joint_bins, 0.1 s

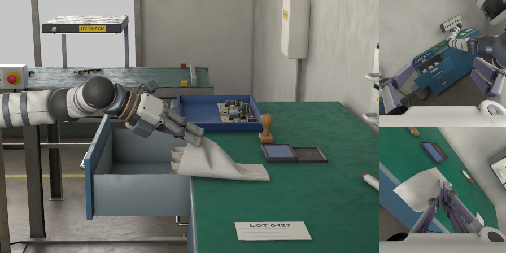R joints 125 78 -114 84 -28 92 -115, -104 -818 942, 17 -87 -47, -65 -45 61, 2. L joints 145 46 85 96 6 -62 83, 357 7 1090, -36 -93 -11, -83 37 -41, 120. Torso joints 330. Camera -1438 -782 1322, 97 -2 -26, -2 -100 0

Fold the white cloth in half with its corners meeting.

125 117 138 141 129 124 103 0 128 128 128 128 128 128 128 255 128
